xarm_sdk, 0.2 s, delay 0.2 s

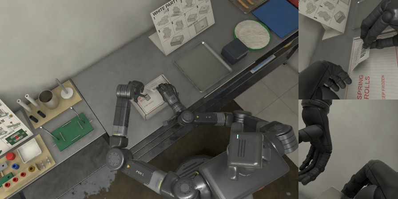R 555 57 981, 86 12 -50, 50 -1 86, 0, tips 15 40 124, 20 50 125, 4 51 125, -12 47 121, -28 49 109. L 576 170 971, -7 7 -99, -68 73 10, 52, tips 15 -14 124, 21 -80 126, 4 -80 126, -12 -81 122, -27 -83 109. Base. Camera -8 338 2261, 38 -15 -91, -46 -89 -5
right.set_servo_cartesian([555.0, 57.1, 981.2, 120.1, -3.9, 95.6])
right.set_gripper_position(0)
right.move_thumb(14.7, 39.6, 123.6)
right.move_index(20.4, 50.1, 125.3)
right.move_middle(4.2, 50.6, 125.3)
right.move_ring(-11.8, 46.7, 121.2)
right.move_little(-28.0, 48.7, 109.0)
left.set_servo_cartesian([576.2, 170.5, 971.1, 174.1, -0.3, -136.8])
left.set_gripper_position(457)
left.move_thumb(14.7, -13.6, 124.3)
left.move_index(21.3, -80.3, 125.6)
left.move_middle(3.8, -80.2, 125.5)
left.move_ring(-12.2, -81.0, 121.7)
left.move_little(-27.3, -83.0, 109.1)
base.move(0.0, 0.0, 0.0)

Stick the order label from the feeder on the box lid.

right.set_servo_cartesian([543.8, 53.4, 954.3, 117.9, -3.8, 95.3])
right.move_thumb(14.9, 50.7, 119.6)
right.move_index(19.8, 41.2, 121.6)
right.move_middle(4.6, 45.8, 123.0)
right.move_little(-28.0, 49.2, 109.0)
left.set_servo_cartesian([578.3, 141.3, 960.5, 174.1, -0.3, -136.8])
left.set_gripper_position(455)
left.move_thumb(14.7, -13.3, 124.5)
left.move_index(21.2, -80.5, 125.6)
left.move_middle(3.8, -79.8, 125.7)
left.move_ring(-12.2, -80.8, 121.6)
left.move_little(-27.3, -83.5, 109.3)
